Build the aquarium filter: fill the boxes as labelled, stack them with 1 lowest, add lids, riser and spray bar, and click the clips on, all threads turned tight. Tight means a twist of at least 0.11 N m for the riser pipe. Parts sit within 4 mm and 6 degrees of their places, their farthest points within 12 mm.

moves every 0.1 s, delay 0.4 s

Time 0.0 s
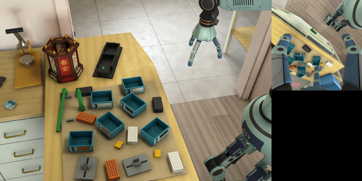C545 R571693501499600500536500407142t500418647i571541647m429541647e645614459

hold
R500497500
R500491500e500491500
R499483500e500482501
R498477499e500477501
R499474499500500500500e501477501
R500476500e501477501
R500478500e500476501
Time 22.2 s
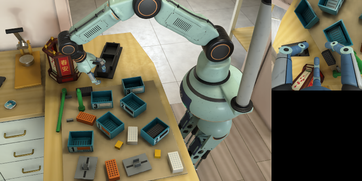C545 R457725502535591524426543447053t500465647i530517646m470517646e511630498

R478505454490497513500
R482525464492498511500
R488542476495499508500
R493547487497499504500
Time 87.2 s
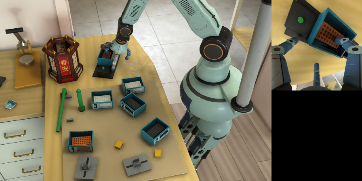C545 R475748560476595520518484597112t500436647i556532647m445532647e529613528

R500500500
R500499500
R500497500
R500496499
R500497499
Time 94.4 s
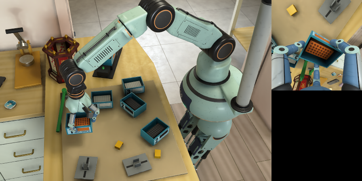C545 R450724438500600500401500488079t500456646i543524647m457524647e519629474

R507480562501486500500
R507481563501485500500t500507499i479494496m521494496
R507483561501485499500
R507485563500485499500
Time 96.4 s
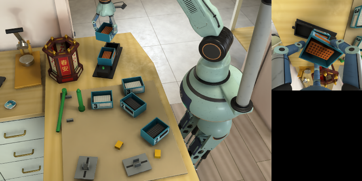C545 R466708575500600499467499405079t500456646i543525646m457525647e535611532

R501543510i478495496
R500530503
R500519500t500504499
R500510499i478496496m522496496
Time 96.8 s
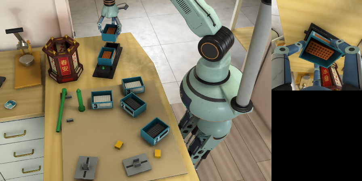C545 R469725594500600499483499401079t500456647i543525647m457525646e529621546

R500505499
R500502499
hold
R500500500
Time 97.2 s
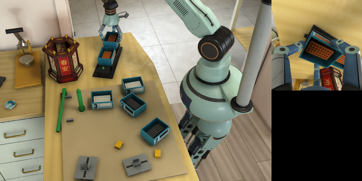C545 R469737596500600500484500401080t500456646i543525646m457525646e526628550

hold
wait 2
R498502500
R496505500
R496509499
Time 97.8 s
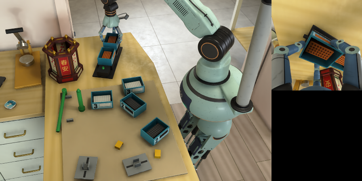C545 R469738595500600500484500401080t500457646i543526646m457525646e525628550

R497512499
R499510500
R500507500
R500503500
hold
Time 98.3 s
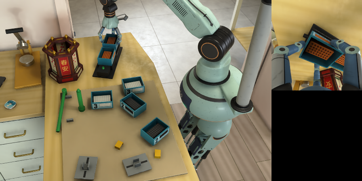C545 R467741595500600500484500401080t500457646i543526646m457525646e524630551

hold
R500500500t500502500i489497499m511497499
Rt500499500i500500501m500500501
Rt500498500i502501500m498501500
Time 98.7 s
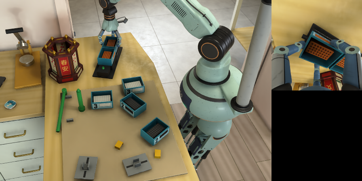C545 R467744595500600500484500401080t500457646i543526646m457525646e523632551

Rt500496500i503502500m497502500
R500500500499499500500t500490500i505503500m495503500
Ri505503500m495503500
R500501500500500500500i501500500m499501500
Ri498499500m501499500
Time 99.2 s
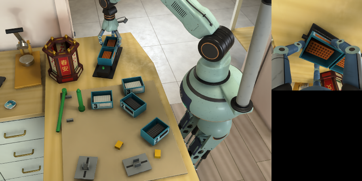C545 R467744595500600500484500401084t500455646i545526647m455526647e523632551

R500500500
hold
hold
R500494500
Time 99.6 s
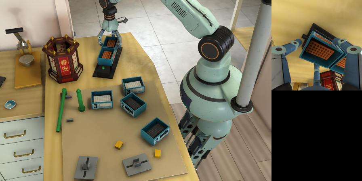C545 R467744595500600499485499401096t500446646i549528647m451529647e523632552

R500486498
R503476490500498500500
R506470480500495500500t500498501i501500500m499500500
R509475466500492500500
R512484453500489500500t500499500
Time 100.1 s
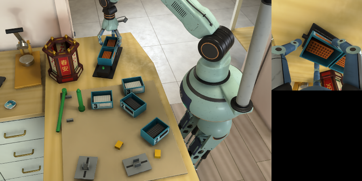C545 R467742595500600499484499401093t500446646i547528647m452528647e523632551

R515493445500487500500
R516500443500486499500
R517503441499486499500
R517504437499486500500
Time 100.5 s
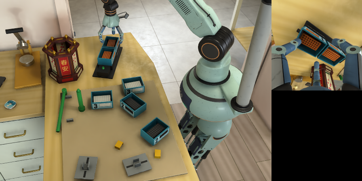C545 R470732584499600500494500400095t500444647i548527647m452527647e528622544

R517504438499486500500
R517504437499485499500
R517504438500485499500
R517504438500486500500
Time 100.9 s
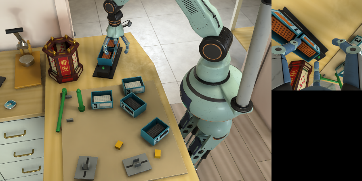C545 R477731558499600500515500401095t500444647i548528647m452527647e533611530

R517504438499486500500
R516504439499486500500
R515504445499487500500
R513503453499489499500
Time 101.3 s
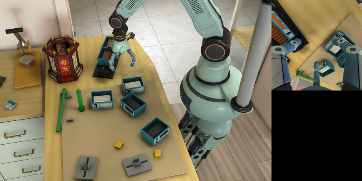C545 R485733530500600501536501407095t500444647i548528647m452527647e538605517

R511504457499490499500
R510504460499491500500
R510505462499491500500
R509506465499492500500
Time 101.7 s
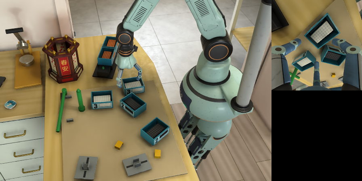C545 R492735505500600501554501416095t500444647i548528647m451528647e542602506

R507508475499494500500
R504508486
R501505494
R500502499500499500500
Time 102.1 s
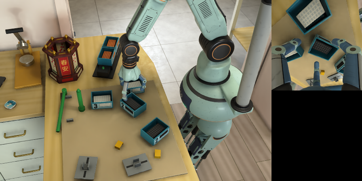C545 R497737488500600500566501425095t500444647i548528647m451528647e543602499

hold
hold
hold
R500504501
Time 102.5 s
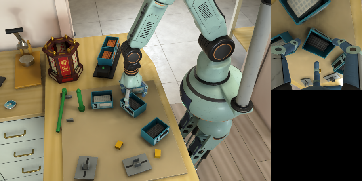C545 R498740482500600500569500427095t500444647i548528647m451528647e541603495

R501510502
R501516502
R501520501
R500517500
R500511500
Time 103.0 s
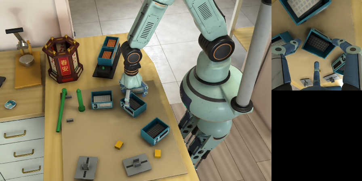C545 R498740482500600500569500428095t500444647i548528647m451528647e541603495

hold
hold
R500500500t500506500i496498500m505498500
Rt500512500i490495500m510495500
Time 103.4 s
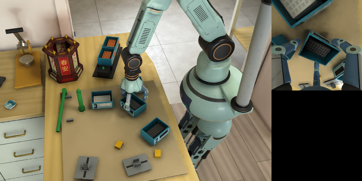C545 R498748483500600500569500428095t500444647i548528647m451528647e535607493

Ri490494500m510494500
Rt500511500i501500500m499500500
Rt500503499i494497499m506497499
Rt500507499i486493498m514493498
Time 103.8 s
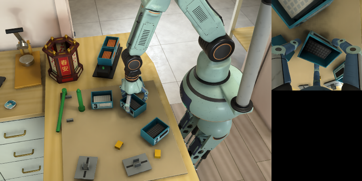C545 R498749483500600500569500428094t500445647i547527647m452527647e534608493

Rt500508498i479489496m521489496
Ri480491496m520491496
Rm520493497
Ri480493497
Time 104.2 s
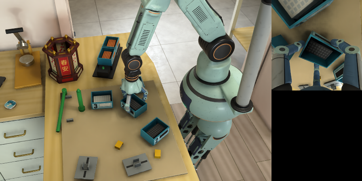C545 R498749483500600500569500428082t500456647i545525647m455525647e534608493

Rm520494497
R500499500i480494497
R500494500
R500486500
R499474502499501500500
R497463507500502500500i479494497m521495497
R492456519500506500500
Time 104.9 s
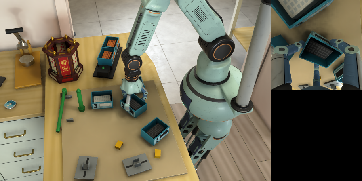C545 R498749483500600500569500428079t500456646i543523647m457523646e534608493

R487455532500510499500
R481468544500513499500i480495497
R477482553500516500500
R475493557501518500500
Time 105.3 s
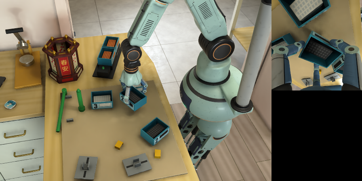C545 R497736485499600500567500426079t500456646i543524647m457524646e542602496

R474497559501518500500t500507499i479495497
R475499560501518500500
R476500560501518500500m520495497
R476501558501518500500t500506499
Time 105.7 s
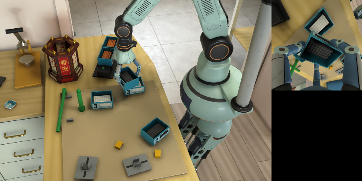C545 R489724505500600499550499413079t500456646i543524647m457524646e549598505

R475501557501518500500i479495496
R479500549501515500500
R482500542501513500500
R485500536501511500500m521496497
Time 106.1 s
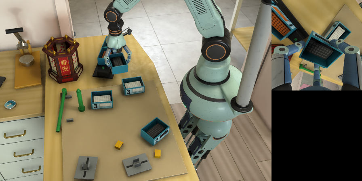C545 R478723532500600499524499403079t500457646i543525647m457525646e542602514

R485501535501511500500i479496497
R485503535501511501500
R486504532500510501500t500505500
R490505523500507500500
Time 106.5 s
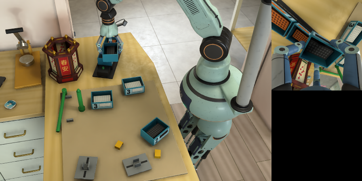C545 R469723552501600499502499400079t500457646i543525647m457525647e534609524

R495507513501504500500t500504499
R498506505
R500504501
R500502500
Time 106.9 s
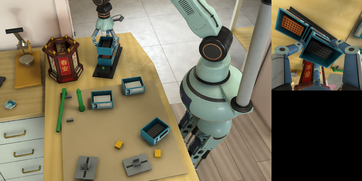C545 R463724567500600499487499401079t500457646i543525647m457525647e529615532

Rm521496497
R500500499
hold
hold
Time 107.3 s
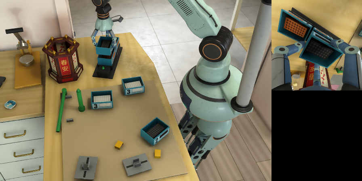C545 R462727569500600500485500401079t500457646i543525647m457525647e527618534

hold
R501503500499500500500
R501507500498499501500t500503500
R501511500
R501512500499500500500
